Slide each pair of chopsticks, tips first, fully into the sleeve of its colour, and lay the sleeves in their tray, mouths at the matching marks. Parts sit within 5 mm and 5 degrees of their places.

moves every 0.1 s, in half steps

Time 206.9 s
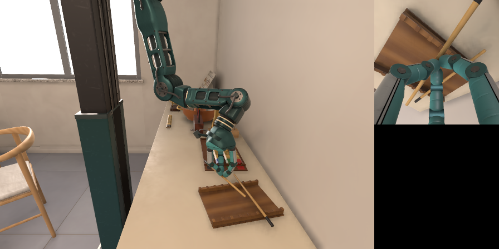C520 R530595398510599494590493543002t500497651i511506654m489506654e481533439

R478460616492448488500
R478462619494444490500
R482464621495440491500
R484466619498438491500
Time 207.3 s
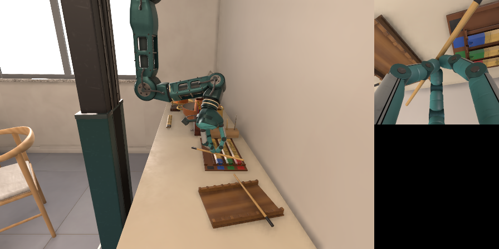C520 R526586423520598494566490574002t500497651i511506654m489506654e461535447

R485470615501440492500
R487474611502442490500
R489476610503442492500
R489478610503442492500
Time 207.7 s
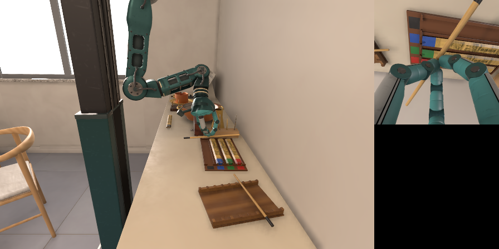C520 R523580446527596504530488595002t500497651i511506654m489506654e451533442

R483478609505444490500
R479478610506442492500
R473476610505440493500
R469476611502438493500
